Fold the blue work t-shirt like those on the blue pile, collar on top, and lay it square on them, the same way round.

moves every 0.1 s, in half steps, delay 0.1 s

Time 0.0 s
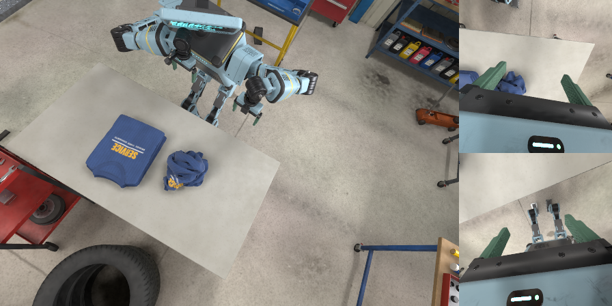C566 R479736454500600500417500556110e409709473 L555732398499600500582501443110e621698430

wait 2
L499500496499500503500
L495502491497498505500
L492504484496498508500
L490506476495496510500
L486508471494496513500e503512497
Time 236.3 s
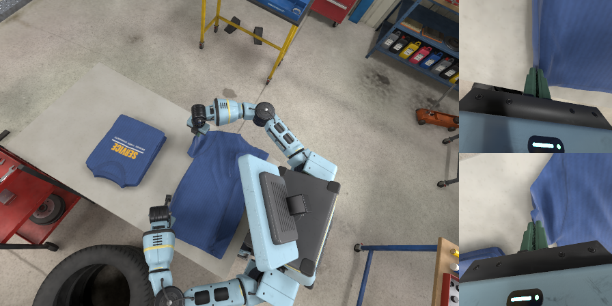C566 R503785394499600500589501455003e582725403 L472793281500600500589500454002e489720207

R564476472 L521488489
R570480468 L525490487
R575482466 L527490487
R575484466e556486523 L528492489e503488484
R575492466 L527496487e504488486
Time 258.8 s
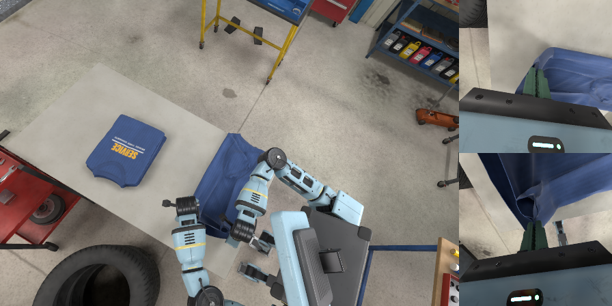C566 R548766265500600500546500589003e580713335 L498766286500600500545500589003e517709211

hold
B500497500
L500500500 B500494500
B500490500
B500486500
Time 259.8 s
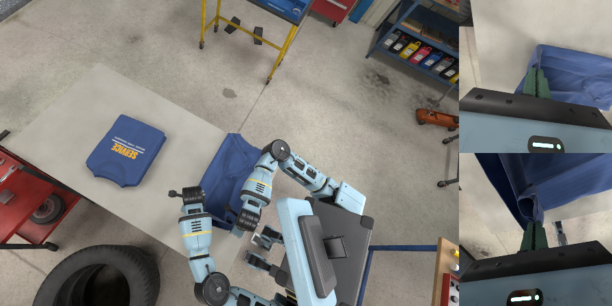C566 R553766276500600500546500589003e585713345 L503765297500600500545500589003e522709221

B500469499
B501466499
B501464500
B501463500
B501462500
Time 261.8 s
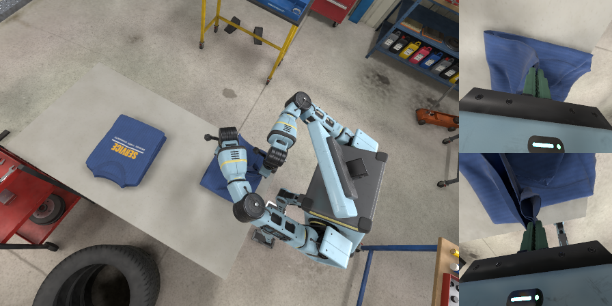C566 R584766340500600500546500589003e617713410 L535766362500600500546500589003e553709285

B500490500
B500494500
hold
hold
hold
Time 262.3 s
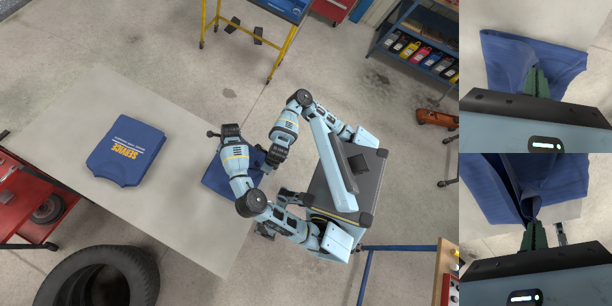C566 R586766344500600500546500589003e619713414 L537765365500600500546500589003e556709290

hold
hold
hold
hold
R499500496 L499500496 B500499500
R496500495 L496500495 B500497500
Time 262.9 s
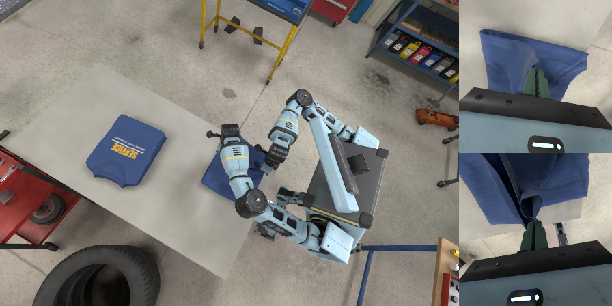C566 R586766343500600500546500589003e619713414 L537765365500600500546500589003e556709289

R493500492 L493500492 B499494500
R492500490 L492500490 B499492500
R491500486 L491500486 B499491501
R488500483 L488500483 B498489501
R485500480 L484500478 B498488501
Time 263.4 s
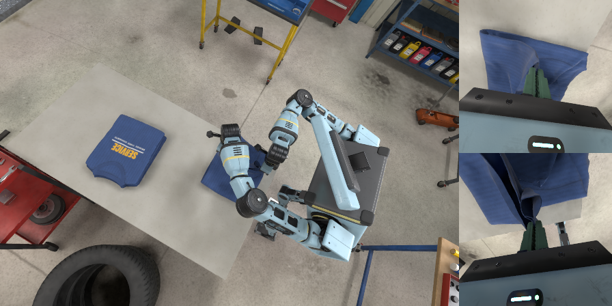C566 R586766343500600500546500589003e619713413 L537765365500600500546500589003e556709290

R485500480 L487498479 B498486500
R484500478 L484500478 B498485500
R484500476 L482502477 B498485500
R483500474 L484500476 B498485501
R481500475 L483500474 B498484501
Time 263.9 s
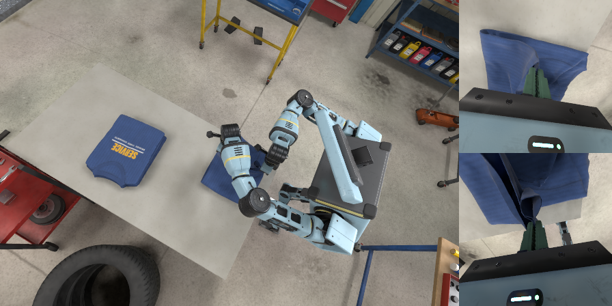C566 R586766343500600500546500589003e620713413 L537766365500600500545500589003e559710290

R482500477 L483500474 B498484501
R484500478 L484500476 B498484500
R484500478 L484500478 B498485500
R484500478 L484500478 B498486501
R487500479 L485500482 B498488501
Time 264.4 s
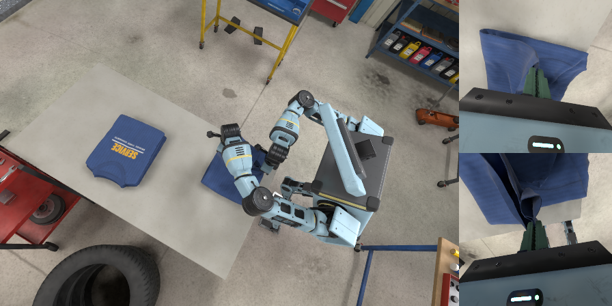C566 R586766344500600500546500589003e622714413 L537766365500600500545500589003e563710292

R487500481 L488500483 B499489501
R489498485 L489500485 B499490500
R490500489 L492500488 B499492500
R493500492 L495500491 B499494500
R497500492 L496500493 B500496500
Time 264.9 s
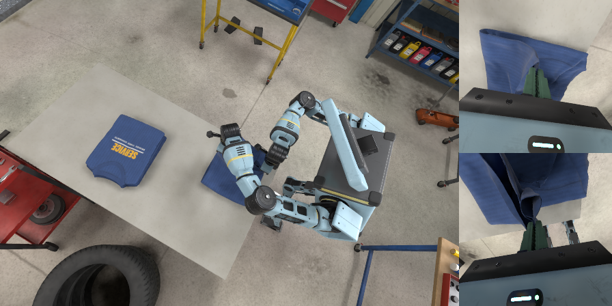C566 R586766344500600500545500589003e623714412 L537766365500600500545500589003e565710293

R499500496500502500500
hold
hold
hold
hold
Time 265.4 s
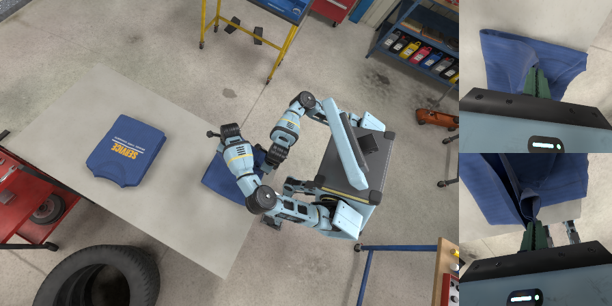C566 R586766344500600500546500589003e623714412 L537766365500600500545500589003e566710293

hold
hold
R506520517 L506520519
R509542533 L513542538
R512552542 L515554550
R512550542 L512550549
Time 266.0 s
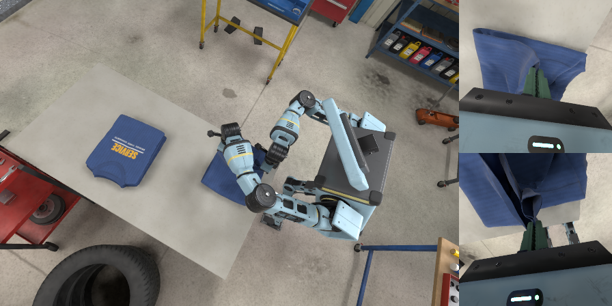C566 R587770347500600500546500589003e624716416 L538770369500600500545500589003e566713297

R511548540 L513550546
R511548539500498500500 L515548544
R511544534 L513544538
R510540528 L510538530
R508536525 L509536527
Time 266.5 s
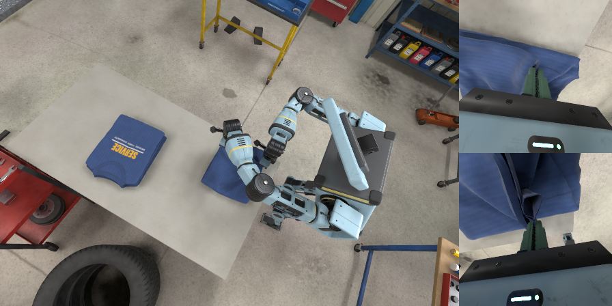C566 R590783358500600500545500589003e627723426 L542783381500600500545500589003e568720309

R508536523 L509536527
R508534523 L511536526500502500500
R508536525 L511536526
R510536524 L509536527
R508532523 L509534527
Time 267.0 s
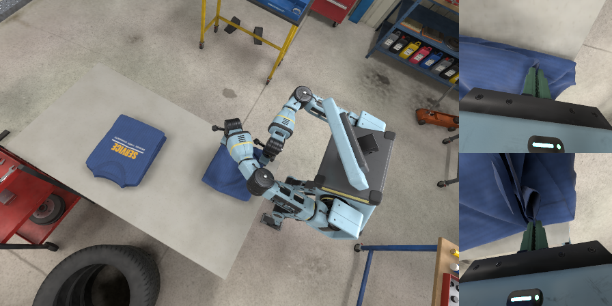C566 R593793364500600500545500589003e629728432 L545793388500600500546500589003e570726316

R505520515 L505520515
L502508506
hold
hold
hold
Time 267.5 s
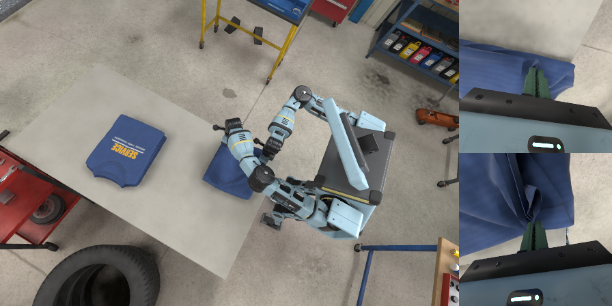C566 R594797368500600500545500589003e631731435 L546797392500600500546500589004e572729320

hold
hold
R501506502 L503506508
R499512504 L508512516
R500516506 L510514524
R500514506 L507514521
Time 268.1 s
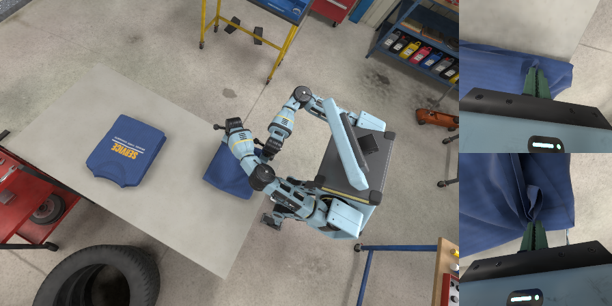C566 R594799368500600500545500589003e631731435 L547799394500600500546500589004e573730322

R501514504 L504514513
R501516502 L501514504
R500516500 L500516500
R500516500 L500516500
L500512500
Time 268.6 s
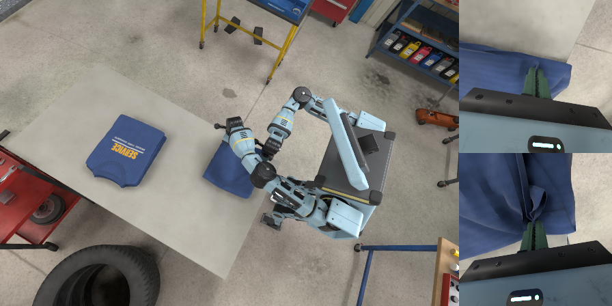C566 R594802369500600500545500589003e631733435 L548802397500600500546500589004e576733326

R501510502
R504510505 L501510504
R506510511 L503510508
R506510513 L506510511500500500500
R507510515 L506510513
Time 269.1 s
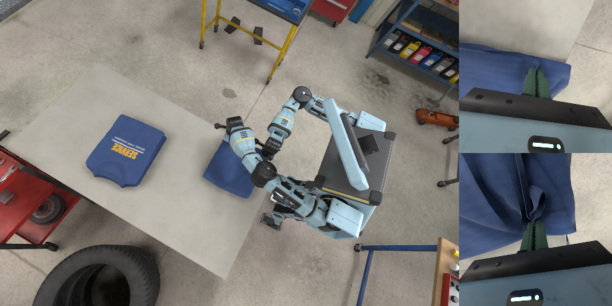C566 R594802370499600499545501589003e632734436 L548802398500600500546500589004e577733327

R507510515 L506510513
R507510515e505494509 L506510513
R507510515 L506510513
R507510515 L506508513
R507510515 L506508513
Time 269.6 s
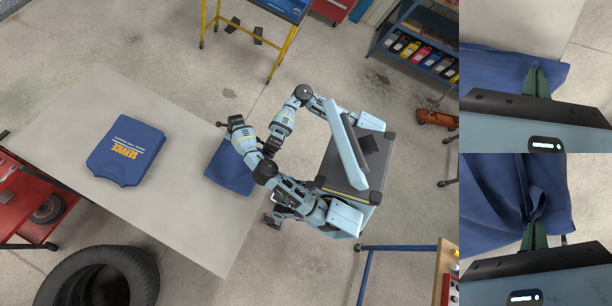C566 R596802372499600499545501589003e633732439 L550802401499600500546500589004e579734330

R507510515 L506510513
hold
R503510508
hold
hold
R502500506 L502500506
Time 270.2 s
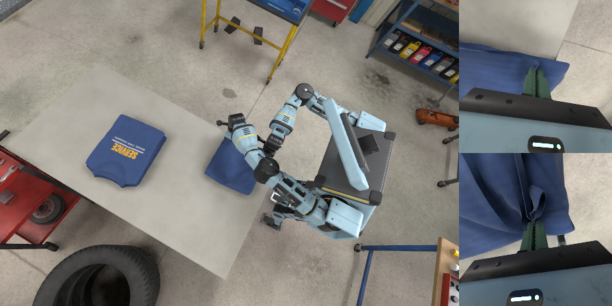C566 R596802374500600499545501589003e634732440 L550802402499600500546500589004e580734332

R503490508 L503490508
R503484509 L503484508
R503482508 L502480506
R506488511502500499500 L505488509502500499500
R507498515506500498500 L506498513503500497500
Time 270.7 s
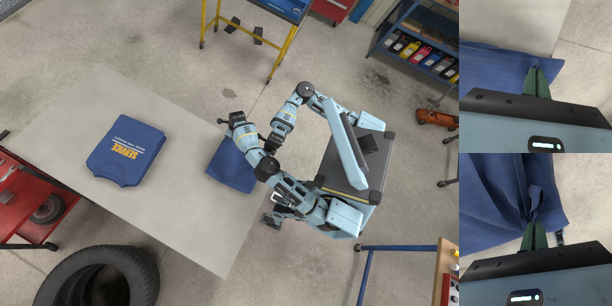C566 R597799376500600500545500589003e635730441 L551798404500600501546500589004e581733333

R508504518507500496500 L508504516505500496500
R508504518505500496500 L508504516508500497500
R508504518505500496500 L507504515508500497500
R510504518508500497500 L505504515505500496500
R508504518508500497500 L508504516505500496500
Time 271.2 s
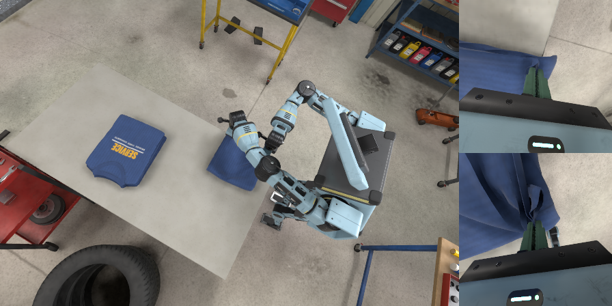C566 R599799380503600505545494589003e636729443 L553799408503600506546493589004e582734334

R508502516506500498500 L507504515506500498500
R505502509
R501502504 L501502502502500499500
hold
hold
